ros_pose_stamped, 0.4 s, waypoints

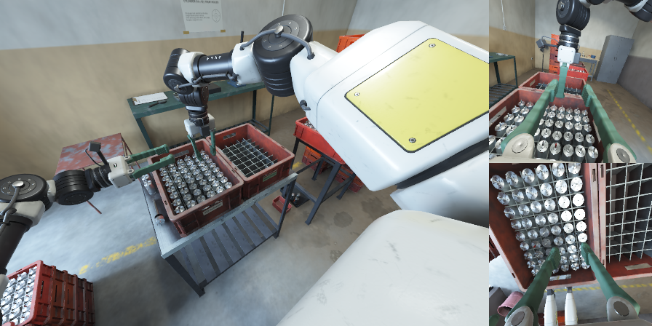R 725 -217 221, 1 0 -100, 0 -100 0, 45. L 700 -74 302, 1 -100 0, -100 -1 0, 52. Camera 195 -48 651, 61 -42 -67, -57 -82 0
right_pose: {position: {x: 0.7254, y: -0.2174, z: 0.2215}, orientation: {x: 1.000, y: 0.001, z: 0.005, w: 0.001}}
right_gripper: {position: 0.0450}
left_pose: {position: {x: 0.7002, y: -0.0736, z: 0.3021}, orientation: {x: 0.503, y: -0.496, z: 0.502, w: 0.499}}
left_gripper: {position: 0.0518}

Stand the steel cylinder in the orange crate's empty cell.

right_pose: {position: {x: 0.7225, y: -0.2179, z: 0.2335}, orientation: {x: 1.000, y: 0.003, z: 0.001, w: -0.001}}
left_pose: {position: {x: 0.7007, y: -0.0731, z: 0.3034}, orientation: {x: 0.503, y: -0.498, z: 0.502, w: 0.497}}
